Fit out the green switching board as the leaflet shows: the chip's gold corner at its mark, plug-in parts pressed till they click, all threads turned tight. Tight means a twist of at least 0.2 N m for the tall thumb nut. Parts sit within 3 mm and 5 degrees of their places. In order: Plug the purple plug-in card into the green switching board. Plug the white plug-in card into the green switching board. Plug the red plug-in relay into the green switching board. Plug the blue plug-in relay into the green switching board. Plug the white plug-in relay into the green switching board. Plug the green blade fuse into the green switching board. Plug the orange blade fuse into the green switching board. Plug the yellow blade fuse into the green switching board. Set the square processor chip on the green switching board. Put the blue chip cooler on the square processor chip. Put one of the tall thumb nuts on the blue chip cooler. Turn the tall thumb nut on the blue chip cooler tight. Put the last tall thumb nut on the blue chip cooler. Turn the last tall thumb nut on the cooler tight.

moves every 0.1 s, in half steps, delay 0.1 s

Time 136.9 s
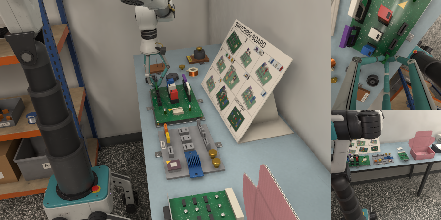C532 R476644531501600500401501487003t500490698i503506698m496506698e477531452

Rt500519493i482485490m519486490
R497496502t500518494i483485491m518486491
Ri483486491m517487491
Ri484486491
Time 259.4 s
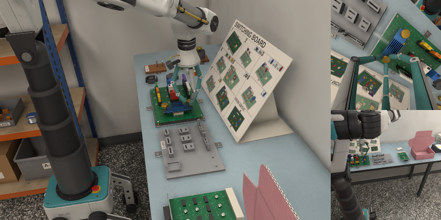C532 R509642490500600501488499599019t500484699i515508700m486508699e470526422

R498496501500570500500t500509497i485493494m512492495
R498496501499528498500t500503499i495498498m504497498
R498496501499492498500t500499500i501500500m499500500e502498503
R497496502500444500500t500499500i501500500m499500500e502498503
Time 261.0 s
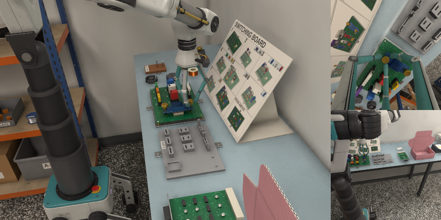C532 R509642490499600500405499469029t500480699i518511700m482510699e470526422

R497498502499358498500
R497498502500356500500
R497498502500356500500
R498498501500356500500e501500502
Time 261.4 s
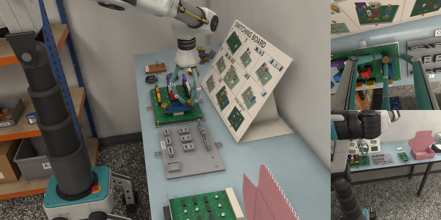C532 R509642490500600500457500410029t500480699i518511700m482510699e470526422

R498498501500358500500
R498496501500358500500
R497496502500358500500
R497496502500358500500
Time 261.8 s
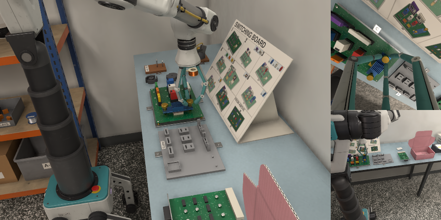C532 R509642490500600499536500407029t500480699i518511700m482510699e471525423

R497498502500356500500e500502500
R498498501500356500500
R498498501500356500500
R498498501500358500500
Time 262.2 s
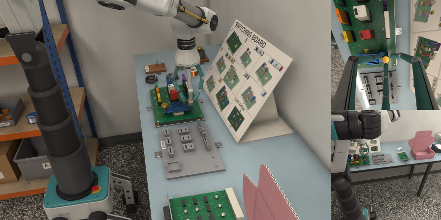C532 R509642490500600500593500462029t500480699i518511700m482510699e471525423

R498498501500362500500t500502500i497498499m501499500e500502500
R498498501500386500500t500504500i495497499m503498500
R498498501500414500500i495497500
R497498502500450500500t500499500i501500500m503498500
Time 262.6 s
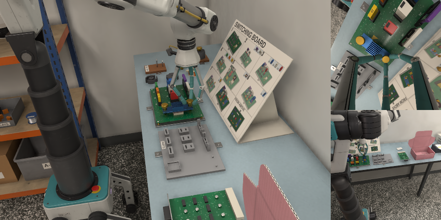C532 R509642490500600500594500534024t500482699i515509699m484509699e470525422

R497498500i501500500m503498500
Rm500501500
Rt500506499i492495498m505497498
Rt500511497i485491495m512493496
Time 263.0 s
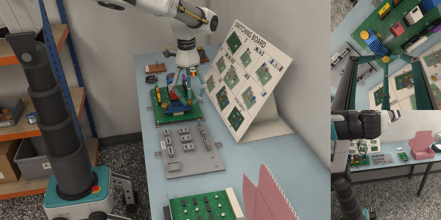C532 R509642490500600500588500548024t500481699i516510700m486508699e470525422

Rt500514496i481488493m517490494
hold
R497496502500502500500t500508498i487492495m511494496
R497496502500518500500
R497496502500542500500
R497498502500578500500
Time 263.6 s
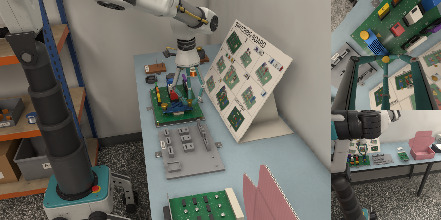C532 R509642490500600500589500546020t500483699i515509700m487508699e470525422

R497498502500608500500e501498502
R497498502500630500500
R497498502499638498500
R500498503500642500500
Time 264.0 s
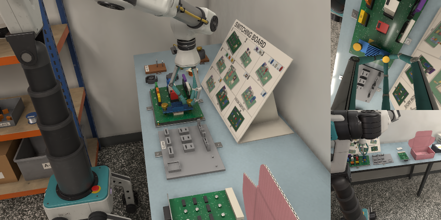C532 R509642490500600500600500495020t500483699i515509700m487508699e471525422

R500498503500642500500
R500498503500642500500
R500498503500642500500e500500500
R500498503500642500500t500511497i485491495m513493495
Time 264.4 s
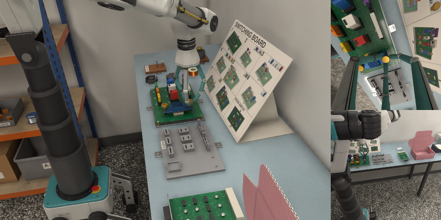C532 R509642490500600500566500425020t500483699i514509699m487507699e470526422

R500498503500642500500t500512496i483490494m515492494
R498498501500644500500i483490493m516492493
R500498500500644500500
R500498500498644501500t500512496
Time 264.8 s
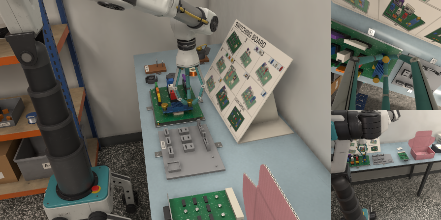C532 R508642490499600500491500400019t500484699i514509699m487507699e470526422

R500498500498642501500e500498500
R500496500497642500500
R500496500499642498500
R500498500499642498500
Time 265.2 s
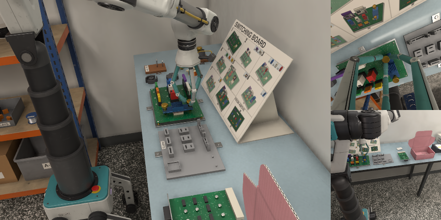C532 R509642490499600500422499438019t500484699i513509699m486508699e471526423

R499498498500642500500
R499498498500644500500
R499498498500644500500e500502500
R497498500500644500500
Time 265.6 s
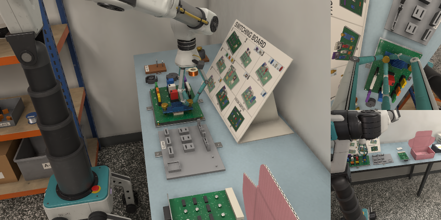C532 R509642490500600501401500514019t500484698i514509699m486508699e470526422

R497496500500642500500
R497498500500642500500
R497498500498642501500t500507498i488491496m511494496e500498500
R497498500498642501500
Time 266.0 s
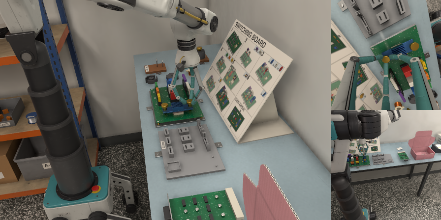C532 R509642490500600501442499581019t500484698i514509699m487508699e470526422

R497498500500636500500t500508498i487491495m513493496
R497498500500608500500t500509497i485490494m514492495
R497498500500570500500t500507497i488492495m511493496
R496498501500528500500t500502499i496497499m504498499
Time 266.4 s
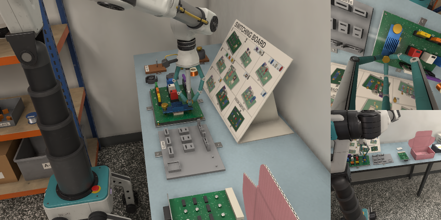C532 R509642490500600500514499599020t500484699i515509700m487508699e470526422

R497498502500492500500t500499500i501500500m499500500
R497498502500444500500t500499500i501501500m498501500
R498498501500402500500t500498500i501501500e501498502
R498496501500372500500i501500500m499501500
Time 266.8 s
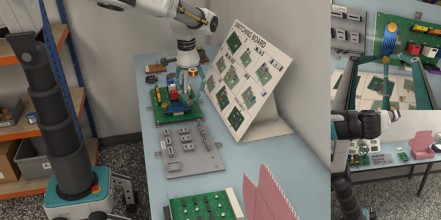C532 R509642490500600501510499600024t500483698i516510700m484509699e470526422

R498496501500360500500
R497496502500356500500
R497498502500356500500
R497498502499356498500
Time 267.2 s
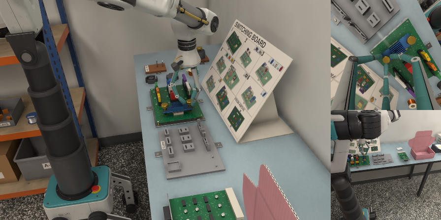C532 R509642490499600501445499584026t500481698i517510700m484510699e470526422

R497498502499354498500e500500500
R497498502502354499500
R498496501500354500500
R498498501500356500500i501501500
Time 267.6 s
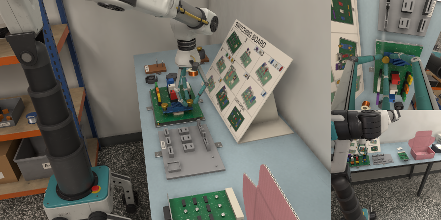C532 R509642490500600500401500517026t500481698i517510700m483510699e470526422

R498498501500356500500t500499501m499500500e500496500
R500498503500354500500
R500496503500354500500
R497498502500354500500
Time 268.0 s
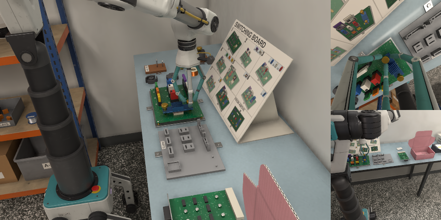C532 R509642489499600500421499439028t500480699i518511700m483510699e471526423

R497498502500354500500t500499500
R497498502500354500500i500499499
R497496502502356499500m499500500e500500500
R497498502502356499500
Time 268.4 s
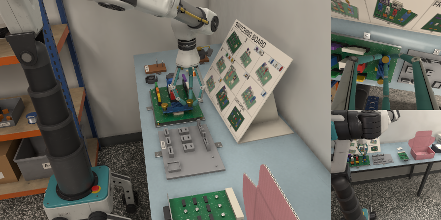C532 R509642490499600499491499400028t500479699i518511700m483510699e471526423

R498496501500356500500
R498498501500354500500
R498498501500354500500
R498498501500354500500e500500500
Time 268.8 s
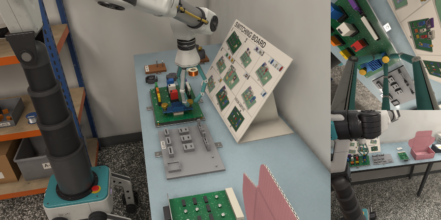C532 R509642490500600500567500426029t500479699i518510699m482510699e471526423

R498498501500360500500t500502500i498499500m502499500
R497496502500384500500t500505500i497498500m504498500
R497498502500414500500i497498500
R497498502500448500500t500499500i497498500m504498500
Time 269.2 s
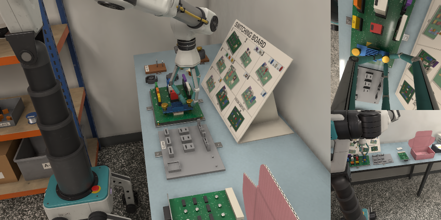C532 R509642490500600500600500495025t500481699i516509699m484509699e471525423

Rt500501500i499500500m501500500
R498498501t500507498i494496498m507496498
Rt500513496i487492495m513493495
Rt500514495i483489493m517490493
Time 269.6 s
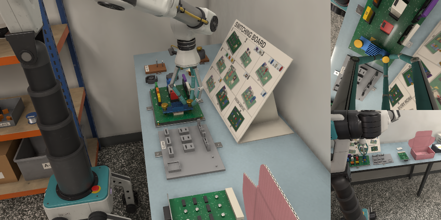C532 R509642490500600500598500517022t500483700i515509699m485508699e470526422

hold
R498496501500508500500t500520493i475484489m525486489
R498496501500524500500t500526490i468481484m532482484
R498496501500552500500i468480484
R498496501499588498500
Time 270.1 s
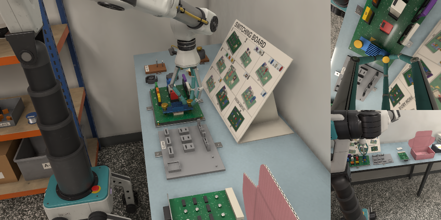C532 R509643490500600500599500513018t500484699i514509699m487508699e470526422

R498496501499616498500t500526490e501500502
R498496501499632498500
R500496503500636500500
R500496503500638500500
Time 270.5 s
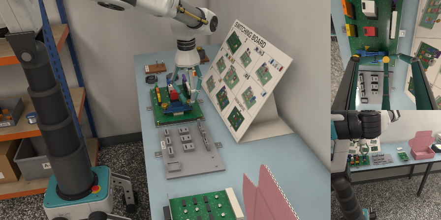C532 R509643490500600499586500449018t500484699i514508699m488507699e470526423

R500496503500640500500e501502502
R500496503500640500500
R501496502499640498500
R500496500499638498500
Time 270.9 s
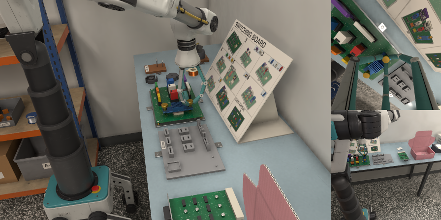C532 R508643490499600500534500406018t500484699i514509699m487507699e471526423

R500496500499640498500e500500500
R500496500500640500500
R500496500500640500500
R500496500500640500500
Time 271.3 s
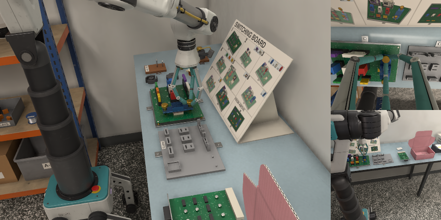C532 R508643490499600500449499414018t500484699i513509699m487507699e470526423

R500496500500630500500e499496496
R499496498499614498500
R499496498499594498500
R499496498500576500500
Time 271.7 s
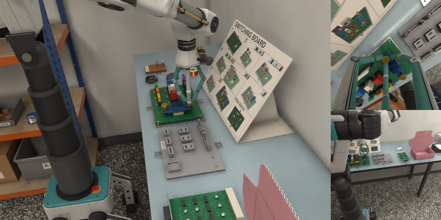C532 R509643490499600501407500462018t500485699i513509699m487508699e471526422

R499496498500564500500
R499496498500558500500
R499496498500556500500
R499496498500556500500
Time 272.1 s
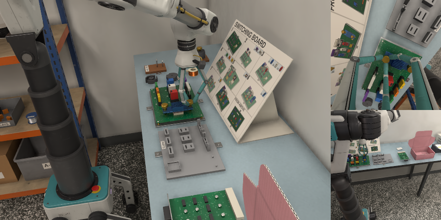C532 R509643490500600501400500502018t500485699i513509699m487508699e470526422

R499496498500556500500
R499496498498556501500
R499496498498554501500
R497496500500554500500
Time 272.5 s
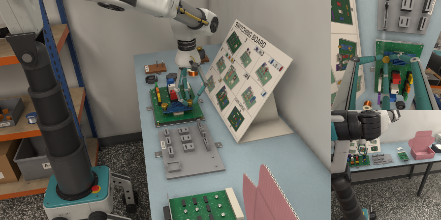C532 R509643490500600501406499533018t500485698i514509699m487508699e470526422

R497496500500554500500t500525490i467480483m532482484
R496496498500556500500
R497496500500556500500
R497494500500556500500e500496500
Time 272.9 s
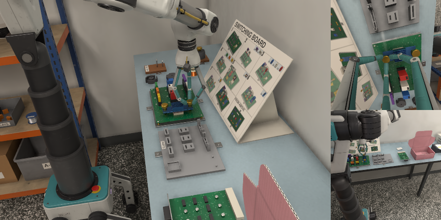C532 R509643490500600501420499560018t500485698i514509699m488508699e470526422

R497494500499548498500
R497496500497538500500i467482484m530480484
R497496500498528501500
R496496498500522500500
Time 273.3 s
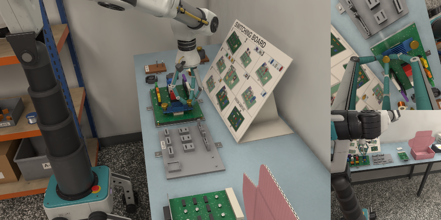C532 R509643490500600501440500580018t500485698i515508699m489509699e470526422

R496494498500518500500i465483484m529479484
R498498501500500500500
hold
hold
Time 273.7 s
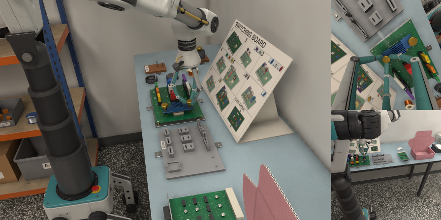C532 R509643490500600501448499586018t500485698i515509699m489509699e470526422

hold
Ri465483483m529478484
hold
R497496502499506498500i463482481m530477483
R497496502500518500500m531477483
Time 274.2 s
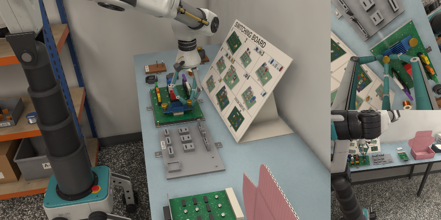C532 R509643490499600501446499584018t500485698i514509699m488509699e470526422

R498496501500528500500
R498496501500532500500i463483482
R497496500500534500500
R497496502499534498500
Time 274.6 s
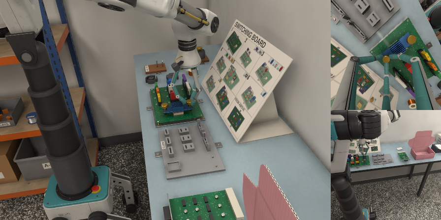C532 R509643490500600501458499591018t500485698i515509699m489509699e470526422

R497496502499536498500
R497496502500536500500t501525490i462484482m530476483
R497496502500536500500
R496496501500534500500
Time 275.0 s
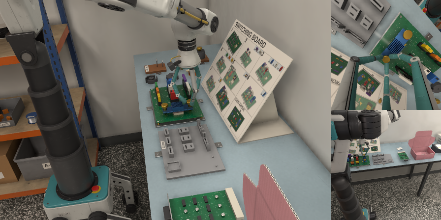C532 R509643490500600501474499597018t500485698i515508699m489509699e470526422

R496496501500528500500t501526490i461486481m528475483
hold
Rt501525490i460487481m528472483
hold
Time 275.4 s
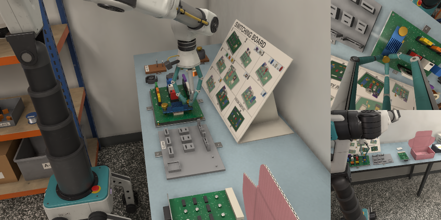C532 R509643490500600501490499599018t500485698i515507699m489511699e470526422

Rt501525490i459489481m527471482
hold
R498496501499504498500
R498496501499510498500t501525491i459490481m526470483
R500496503500516500500t501525490
R500496503500520500500
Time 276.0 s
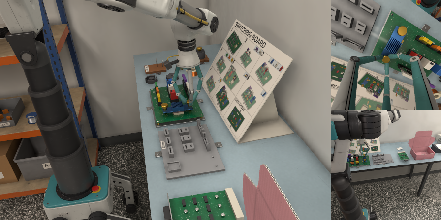C532 R509643490500600501492499600018t500485698i515507699m489510699e470526422

R498496501500522500500t501525490i458491481m526469482
Rt501525490i458492481
Rt501525490m525468482
Rt501525490
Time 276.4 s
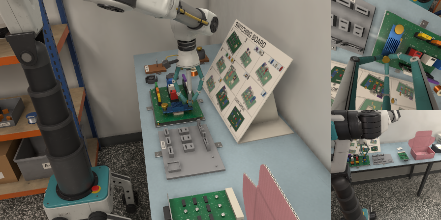C532 R509643490500600501502499600018t500485698i515507699m489510699e470526422

Rt501525491i457493481m525467482
Rt501525490
Rt501524491i459490481m526470483
R500496503500498500500t501512496i481495493m513487493
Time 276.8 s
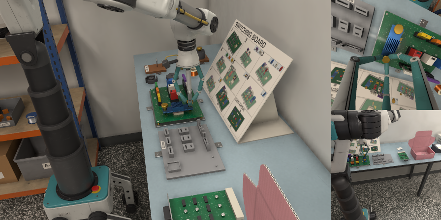C532 R509643490500600501503499600018t500485698i515507699m489510699e470526422

R500496503500490500500t500499500i500500501m501500500
R500496503500484500500i501501500m499500500
R497496502500478500500t500499500i500501500m498500500
R497496502500482500500t500499500i500501499m498500500
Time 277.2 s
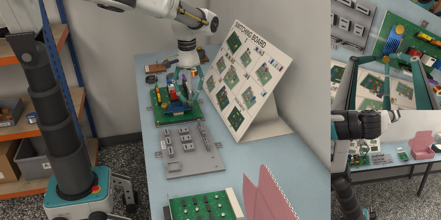C532 R509643490500600501498499600022t500483699i518507700m488511699e470526422

hold
R497488502e500488497
R498474501499498498500e500484497
R497456502t500494500i505503500m493503500e500474493
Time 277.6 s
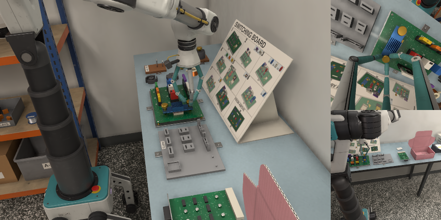C532 R509642490500600501491499600024t500481699i518508699m486511699e470526422

R494440502t500487500i510507500m487505500
R480424509t500483501i514509501m484507501
R459412519t500482501i515510501m484508501
R434412531t500483500i515509500m484508500
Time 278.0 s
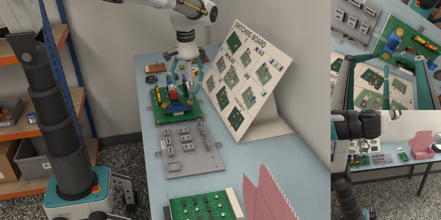C532 R508634490501600501490500600050t500468699i528515699m474516699e470521420

R414420541t500483500i515509500m484508500
R404436545t500484500i515509500m484508500
R409452544
R425466535t500495500e503478508
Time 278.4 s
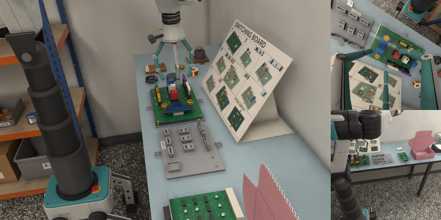C532 R496621496501600501490499600097t500445700i547527700m453527700e469513418

R443476527
R459484519
R473490514
R482494510
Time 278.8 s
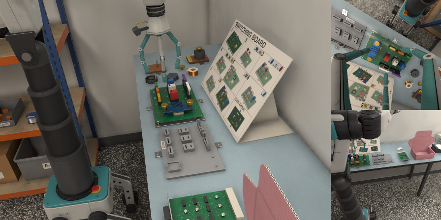C532 R486616501501600500490500600107t500440700i552530700m448530700e470510420

hold
hold
hold
hold
hold
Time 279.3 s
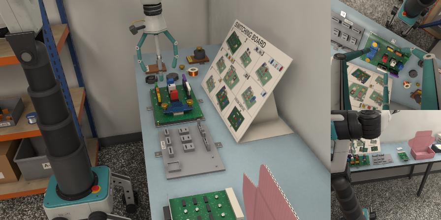C532 R484616502500600500490500600107t500440700i552530700m448530700e470510420

hold
hold
R497500502
hold
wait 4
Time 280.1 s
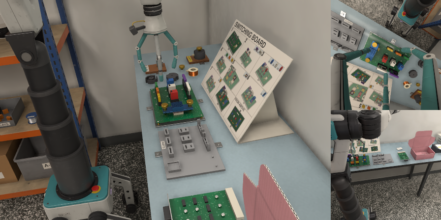C532 R484616502500600500490500600107t500440700i552530700m448530700e470510421

hold
hold
hold
hold
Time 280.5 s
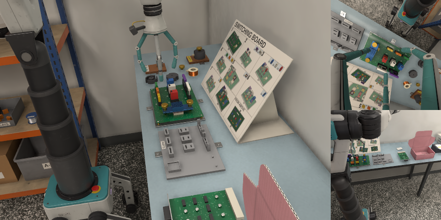C532 R484616502500600500490500600107t500440700i552530700m448530700e470510421

hold
hold
hold
hold
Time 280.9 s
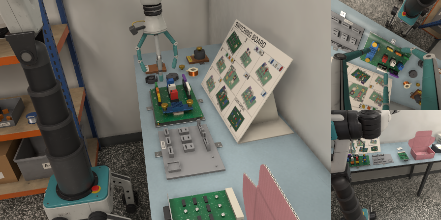C532 R484616502500600500490500600107t500440700i552530700m448530700e470510421

done
